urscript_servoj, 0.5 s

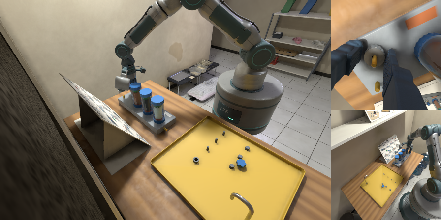R joints 40 47 83 5 53 -5, 521 -395 59, 1 8 -100, 63 78 7, 38. Torso joints 142. Base. Camera 857 328 569, -47 -61 -64, -77 63 -4
servoj([0.7047, 0.8140, 1.4489, 0.0865, 0.9183, -0.0803])
rq_move(148)
set_torso([0.142])
set_base([0.000, 0.000, 0.0000])

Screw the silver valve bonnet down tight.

servoj([0.7114, 0.8140, 1.4508, 0.0908, 0.9155, -0.0306])
rq_move(202)
